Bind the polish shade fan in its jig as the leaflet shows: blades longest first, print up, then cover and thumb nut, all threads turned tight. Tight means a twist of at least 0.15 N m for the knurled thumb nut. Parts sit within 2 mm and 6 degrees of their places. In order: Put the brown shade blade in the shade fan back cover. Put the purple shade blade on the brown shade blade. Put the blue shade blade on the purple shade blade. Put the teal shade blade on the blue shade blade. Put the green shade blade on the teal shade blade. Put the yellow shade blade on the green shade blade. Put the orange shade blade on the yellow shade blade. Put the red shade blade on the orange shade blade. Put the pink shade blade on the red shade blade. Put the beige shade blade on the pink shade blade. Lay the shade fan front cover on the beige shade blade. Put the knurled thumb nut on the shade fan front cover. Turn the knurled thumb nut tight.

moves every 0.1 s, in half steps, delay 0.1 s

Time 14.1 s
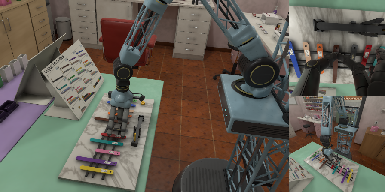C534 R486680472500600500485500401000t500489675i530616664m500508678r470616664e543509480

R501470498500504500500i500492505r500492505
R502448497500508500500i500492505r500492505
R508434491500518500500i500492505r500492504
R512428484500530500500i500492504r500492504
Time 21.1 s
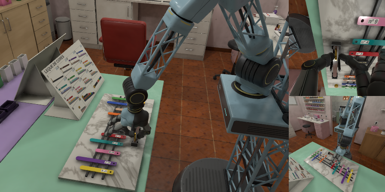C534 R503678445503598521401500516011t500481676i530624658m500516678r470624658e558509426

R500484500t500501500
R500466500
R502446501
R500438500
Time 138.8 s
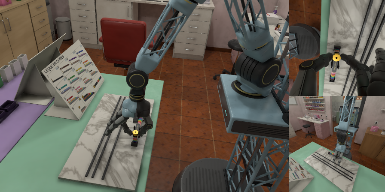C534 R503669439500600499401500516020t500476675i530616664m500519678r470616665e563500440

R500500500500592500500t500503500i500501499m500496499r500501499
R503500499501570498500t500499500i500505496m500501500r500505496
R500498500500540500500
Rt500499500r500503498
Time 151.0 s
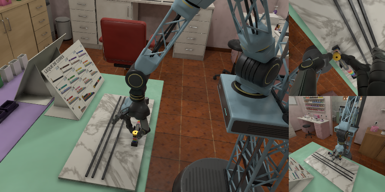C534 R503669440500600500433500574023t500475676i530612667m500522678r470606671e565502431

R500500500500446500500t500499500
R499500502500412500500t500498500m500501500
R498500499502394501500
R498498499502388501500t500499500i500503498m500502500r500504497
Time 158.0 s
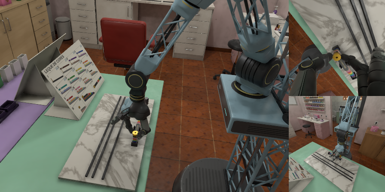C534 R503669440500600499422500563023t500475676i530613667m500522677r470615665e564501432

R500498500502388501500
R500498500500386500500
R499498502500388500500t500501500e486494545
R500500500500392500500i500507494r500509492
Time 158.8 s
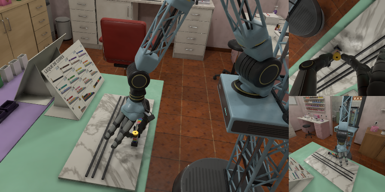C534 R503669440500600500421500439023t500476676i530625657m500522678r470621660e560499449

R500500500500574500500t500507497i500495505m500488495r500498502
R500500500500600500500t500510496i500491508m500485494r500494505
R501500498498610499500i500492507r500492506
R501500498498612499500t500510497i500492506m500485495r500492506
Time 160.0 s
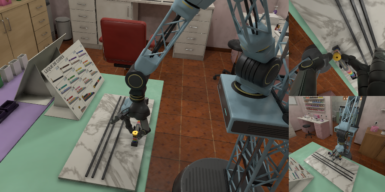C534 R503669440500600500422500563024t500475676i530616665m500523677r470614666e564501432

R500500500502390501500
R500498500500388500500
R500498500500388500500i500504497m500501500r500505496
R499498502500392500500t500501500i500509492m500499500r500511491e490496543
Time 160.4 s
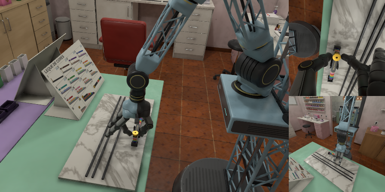C534 R503669439500600500400500491026t500474676i530616664m500523678r470614666e562500441

R500500500500408500500t500504500m500496500
R500500500500432500500
R500500500500482500500t500504500m500496500
R502500501500530500500t500501499m500498499
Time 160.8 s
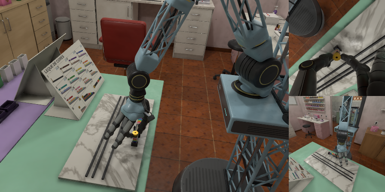C534 R503669440500600500421500439022t500476676i530621660m500521678r470623658e560499449

R501500498500574500500t500505498i500501499m500491497r500499501
R500500500498598499500t500509497i500496503m500486495r500494505
R500500500498610499500t500509497i500493506m500485494r500491508
R502500501498612499500t500510497i500493506m500485495r500491507
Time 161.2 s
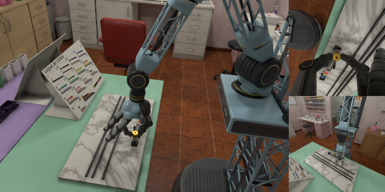C534 R503669439500600499401500486019t500477675i530617664m500519677r470620661e561499444

R502500501500612500500i500495504r500492506
R500500500500608500500t500508498i500497502m500489496r500496503
R500500500500592500500t500502499i500501499m500496498r500504497
R500500500500568500500t500499500i500504497m500500499r500508494e509510459
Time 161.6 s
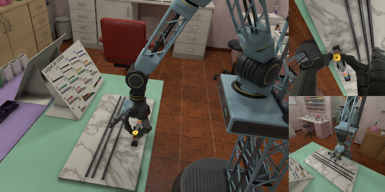C534 R503669440500600500424500565020t500477676i530611668m500520678r470610669e564501433

R500500500500520500500t500499500m500501500
R500500500500470500500t500499500
R499500502500426500500t500499500r500503498
R499500502502400501500t500497500m500501500
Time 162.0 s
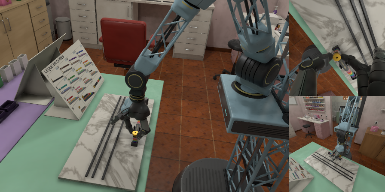C534 R503669440500600500422500563023t500475676i530614666m500522678r470615665e564502431

R500498500502390501500
R500498500502388501500
R500498500500388500500i500502499m500502500r500502499
R500500500500392500500i500506495r500505496
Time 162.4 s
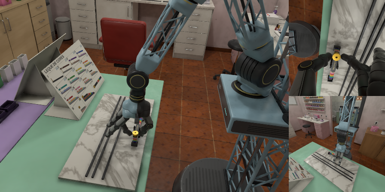C534 R503669439500600500400500491026t500473676i530614666m500522678r470617664e562500441

R500500500500408500500i500507494m500502500r500506495
R502500501500430500500i500505496r500505495
R500498500500460500500i500505496r500504497
Ri500505496r500503497
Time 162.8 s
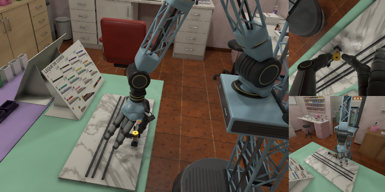C534 R503669439500600500424500435028t500473676i530620662m500525678r470621660e559499451

Ri500505496
hold
hold
Rt500503500m500497500
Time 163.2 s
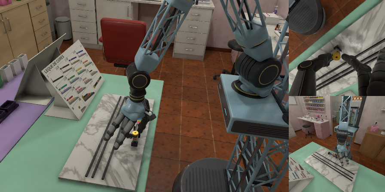C534 R503669439500600500425500434028t500473676i530624658m500525678r470625657e559499451

Rt500505500i500501499m500496500
Rm500496500
Rt500505500m500496500
Rt500499500m500499500
Rt500503499i500498501m500495498r500498501
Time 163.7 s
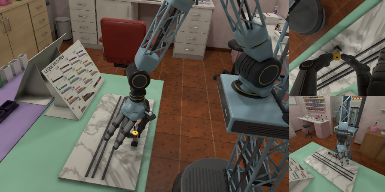C534 R503669439500600500425500434022t500476676i530625657m500521678r470625657e559499451

Rt500508497i500494505m500489496r500493506
Rt500511496i500493506m500485494r500493506
R500500500500510500500i500492506r500492506
R500500500500532500500t500511497i500492506m500485495r500492506
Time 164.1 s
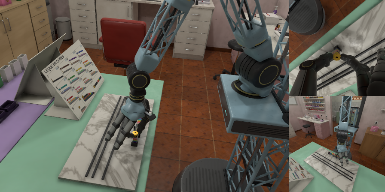C534 R503669439500600500423500436019t500477675i530617663m500520677r470617663e559499450

R500500500500560500500i500492506r500492505e508502468
R500500500500588500500i500492505r500492505
R500500500498604499500i500492505r500492505
R500500500498612499500t500510496i500492505r500492505
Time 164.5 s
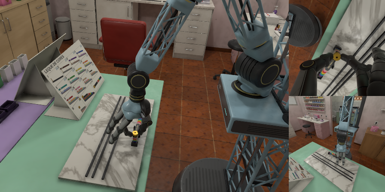C534 R503669439500600500403500477019t500478676i530608669m500520678r470608669e561499445

R500502500500612500500i500492505r500492505
R501502498500612500500i500492504r500491504e515510441
R502502501500600500500t500505498i500498501m500492497r500498501
R502500501500582500500t500499500i500505497m500499500r500505497
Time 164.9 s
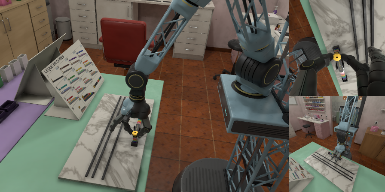C534 R503669440500600500415500553019t500478675i530599675m500520678r470598674e563501435

R500500500500544500500m500501500
R500502500500494500500t500499500
R500502500500446500500m500501500
R499500502500412500500t500499500
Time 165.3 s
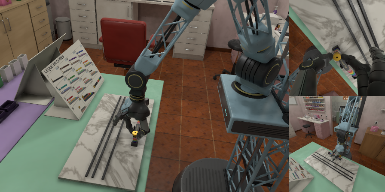C534 R503669440500600500426500568022t500476676i530604671m500522678r470604671e564502431

R500498500500394500500t500497500m500503500
R500498500502388501500t500497500
R500498500502388501500t500497500
R500500500500388500500t500499500i500508495r500508496e489494545
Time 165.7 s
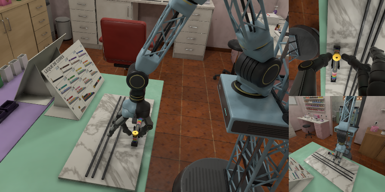C534 R503669439500600500400500491028t500473676i530605671m500525678r470604671e562500442

R500500500500400500500t500504500i500520486m500496500r500521486
R500500500500418500500t500505500m500495500
R500498500500456500500t500505500i500511491m500495500
R499498502500506500500t500499500m500499500
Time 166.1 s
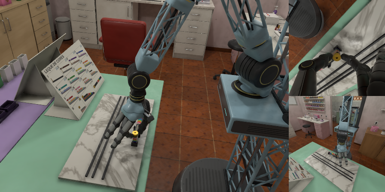C534 R503669439500600500421500439023t500476676i530623659m500522678r470622659e560499448

R500500500500554500500t500503499i500500499m500494498r500501498
R501500498498588499500t500507497i500494505m500488495r500498502
R500500500498606499500t500511496i500493506m500484494r500494505
R501500503498612499500i500492506r500493506
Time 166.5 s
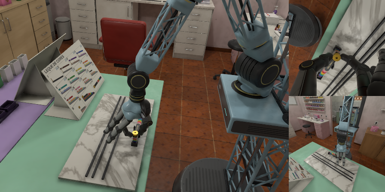C534 R503669439500600499401500486021t500476675i530620661m500520678r470619662e561500443

R502500501500612500500i500492506r500492506
R502500501500612500500t500510497i500492506r500493505
R502500501500602500500t500505499i500498501m500492498r500499500
R501500503500584500500t500499500i500504497m500499500r500507495e511510455
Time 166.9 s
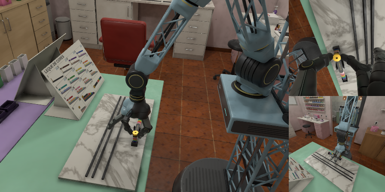C534 R503669439500600500415500553020t500477675i530612667m500520678r470608670e563501436

Ri500506496m500501500r500508494
R500500500500494500500r500508494
R500500500500446500500t500500499m500501500
R500500500500412500500t500499500
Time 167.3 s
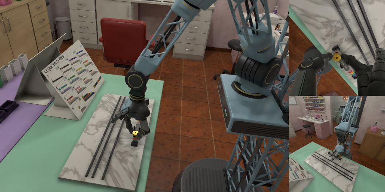C534 R503669440500600500427500568024t500475676i530617663m500522678r470615665e565502431

R500500500502394501500t500498500m500501500
R500498500502388501500t500499500
R500498500500388500500
R500498500500388500500i500501499m500501500r500501499
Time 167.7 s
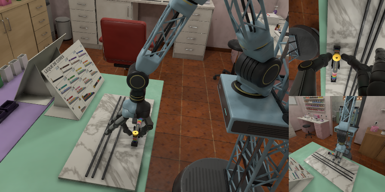C534 R503669439500600500400500501026t500474676i530617663m500523678r470616664e562500440

R500500500500398500500t500503500i500508493m500496500r500508493e489496540
R500500500500416500500t500504500m500495500
Rm500495500
R499500502500508500500t500501500i500501499m500497499
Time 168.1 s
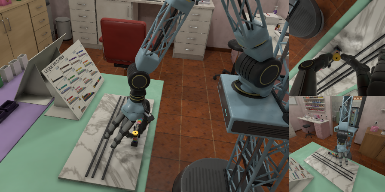C534 R503669439500600500421500439023t500475676i530624658m500521679r470623658e560499448

R500500500500554500500t500505498i500496504m500490496r500496503
R500500500500588500500t500508497i500493506m500484494r500493506
R499500502498606499500t500509497i500493506m500484494r500492506
R502500501498612499500t500510497i500492506m500484494r500492506
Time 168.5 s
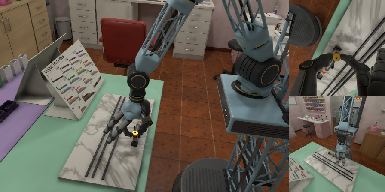C534 R503669439500600500401500486019t500476675i530619662m500519678r470618662e561500443

R502500501500612500500i500492506r500492506
R502500501500612500500i500492506r500492505
R502500501500602500500t500505498i500499501m500492497r500498501
R502500501500582500500t500499500i500505496m500499500r500505497e512510454
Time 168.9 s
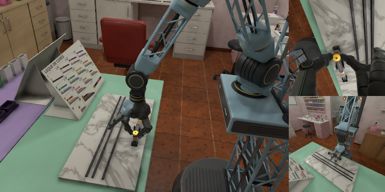C534 R503669440500600500415500553019t500477675i530611668m500519678r470609668e563501436

R500500500500544500500m500501500r500506496
R500500500500494500500t500499500
R499500502500446500500t500499500m500501500
R500500500500412500500t500498500
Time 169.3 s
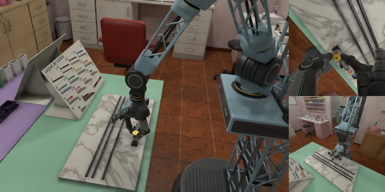C534 R503669440500600500422500563023t500475676i530616664m500521678r470615665e564501432

R501500498500394500500t500497500m500502500
R500498500502388501500
R500498500502388501500t500499500
R500498500500388500500t500501500i500503497m500502500r500505497
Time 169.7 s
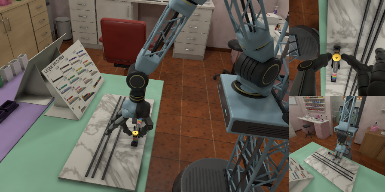C534 R503669439500600500400500491027t500473676i530617664m500523678r470615665e561500442

R500500500500398500500t500501500i500506496r500507495
R499500502500418500500i500506495r500506495e492498532
R501500498500446500500i500505496r500504497
R498498499500474500500r500505496
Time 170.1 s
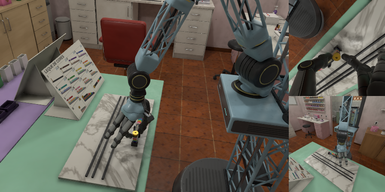C534 R503669439500600500423500436028t500473676i530623659m500525678r470621661e559499449

Rt500499500r500504496
Ri500501499
Rr500502498
Rr500503497
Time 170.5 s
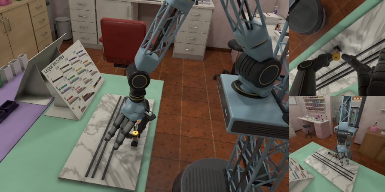C534 R503669439500600500425500434029t500473676i530624657m500525678r470621660e559499450

R502500501
Rr500504496
hold
R500500500500504500500t500503500m500496500r500504497
R502500501500514500500t500504500m500495500
R502502501500516500500t500504500m500495500
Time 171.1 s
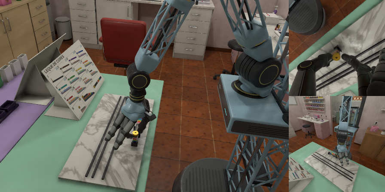C534 R503669439500600500424500435028t500473676i530624657m500524678r470622660e559499450

R503502499500510500500t500504500m500495500
R500502500500508500500t500500501m500498499
R500500500500510500500t500508497i500497503m500485494r500497503
R500500500500520500500t500517493i500493506m500472487r500493506
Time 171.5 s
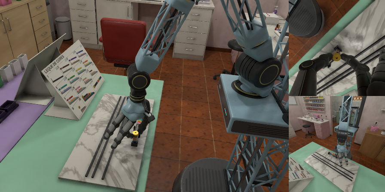C534 R503669439500600500419500441021t500476676i530624657m500521679r470625657e560499449

R502500501500534500500t500524489i500493506m500464482r500493506
R500500500500546500500i500492506r500492506
R500500500500550500500t500524490i500492506r500492506
R500498500498552499500t500523490i500492506r500492506
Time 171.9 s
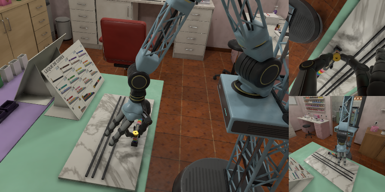C534 R503670439500600500406500465017t500478675i530616664m500518677r470616664e560500445

R502498501498552499500i500492505r500492505
R502500501500552500500i500492505m500465482r500492505
R501500498500550500500i500492505r500493504
R500500500500550500500i500492505r500493504
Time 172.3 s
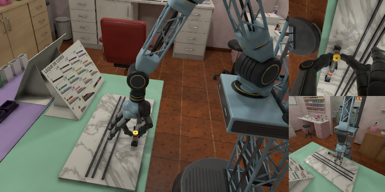C534 R503670439500600500400500501017t500478675i530606671m500518677r470606671e562500441

R500500500500550500500
R502500501501552498500i500497501r500496502
R500500500499552497500
R500500500498550499500i500499500r500497501e506506471
